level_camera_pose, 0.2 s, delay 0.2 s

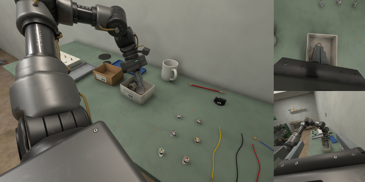R 259 38 225, -76 7 65, 64 -4 76, 110. L 17 372 481, 32 87 -37, -76 1 -65, 0. Camera 1286, 0 65 76, 100 0 0
R565510306424507565564496576110 L504593370532587463424501435000

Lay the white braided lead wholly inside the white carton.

L504596368522589460411501453000
